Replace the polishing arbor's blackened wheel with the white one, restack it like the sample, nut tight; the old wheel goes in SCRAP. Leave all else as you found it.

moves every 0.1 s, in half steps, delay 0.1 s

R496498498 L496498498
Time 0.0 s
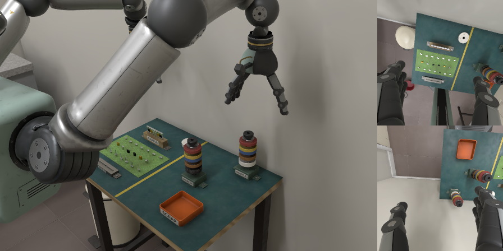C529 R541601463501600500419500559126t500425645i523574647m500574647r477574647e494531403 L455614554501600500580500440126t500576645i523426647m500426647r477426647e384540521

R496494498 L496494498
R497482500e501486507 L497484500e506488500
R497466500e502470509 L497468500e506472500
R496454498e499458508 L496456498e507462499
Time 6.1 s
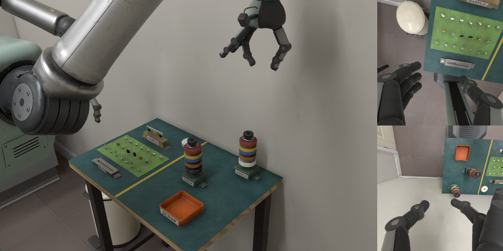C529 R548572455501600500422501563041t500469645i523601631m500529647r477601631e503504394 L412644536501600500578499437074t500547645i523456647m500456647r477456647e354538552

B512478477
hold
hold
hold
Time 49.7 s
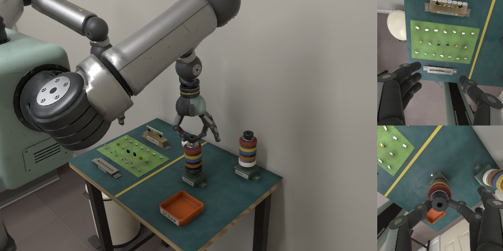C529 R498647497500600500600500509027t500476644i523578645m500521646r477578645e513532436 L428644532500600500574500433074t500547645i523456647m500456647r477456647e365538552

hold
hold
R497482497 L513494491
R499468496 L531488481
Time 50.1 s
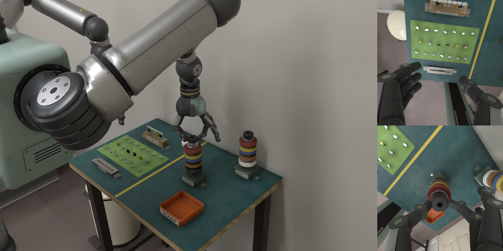C529 R498646497500600500600500510027t500476644i523578645m500521646r477578645e513531436 L429643532500600500574500433074t500547645i523456647m500456647r477456647e367538552

R502462493500502500500 L557478468
R508468488500504500500 L578472459
R519496473500508500500 L591472452
R530530455500512500500e532526472 L596476448e597486466
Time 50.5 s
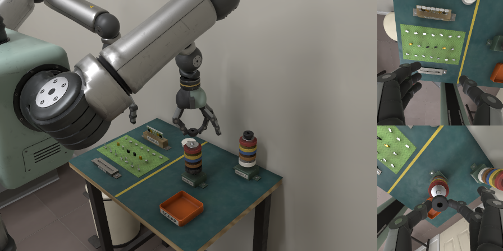C529 R499640494500600500600500506027t500476644i523578645m500521646r477578645e513528432 L445638524500600500574500433074t500547645i523456647m500456647r477456647e382535548

R538556443500514500500e549556462 L597484447e598490460
R542568439500516500500e553566457 L597490450
R541574438500516500500e550574454 L597498450
R540574439500516500500e541568456 L596504448
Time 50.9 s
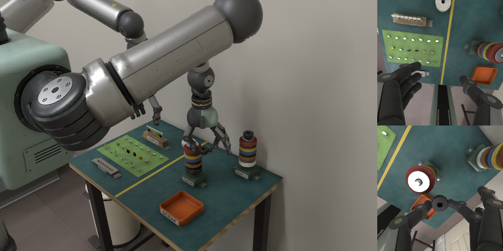C529 R508655482500600500600500495027t500476644i523578645m500521646r477578645e524541422 L466636513500600500574500433074t500547645i523456647m500456647r477456647e403534538

R540574439500516500500e537570452 L594512450
R539574442500516500500e533572450 L593520451
R536580444500516500500e524564461 L591526452
R532580451502514499500e516560467 L584526456
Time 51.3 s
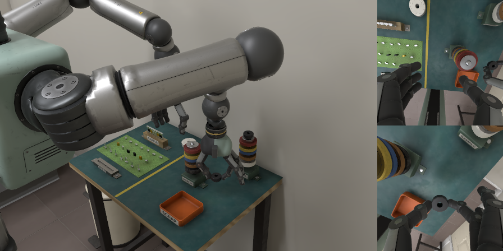C529 R517672469499600500598501483027t500476644i523578645m500521646r477578645e531555412 L487640502500600500574500433074t500547645i523456647m500456647r477456647e422539525

R521572469502508499500e512562477 L560522469
R510560484500504500500e505554493 L537514481
R499542496 L516504491
R496524501
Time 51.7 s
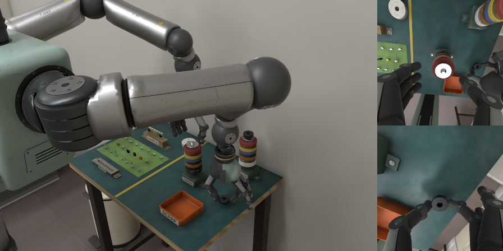C529 R521686464499600500598501478027t500476644i523578645m500521646r477578645e533566409 L497644497500600500574500433074t500547645i523456647m500456647r477456647e430544517

R498508501
hold
hold
R497500500
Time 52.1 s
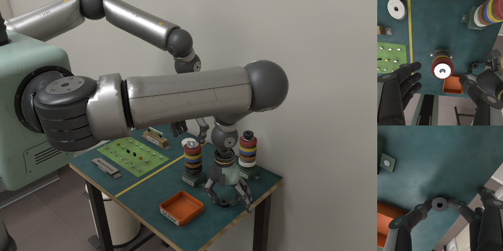C529 R521687465499600500598501478027t500476644i523578645m500521646r477578645e533566409 L497644497500600500574500433074t500547645i523456647m500456647r477456647e430544517

Rt500513496m500480493 L497502500t500499500i500501500m500501500r500501500
Rt500504499m500493498 L500512497
Rt500499500m500500501 L502526496
Rm500501500 L502552496
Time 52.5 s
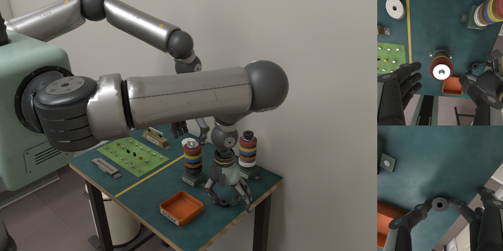C529 R521687465499600500598500478029t500476644i523578645m500522646r477578645e532566409 L498647496500600499574500433073t500546645i523456647m500456647r477456647e431546516

Rt500499500 L500576494
Rt500499500m500500499 L499584496
R497496500t500497500m500502500 L497576500
R497488500t500492500i500508496m500508500r500508496 L496552501
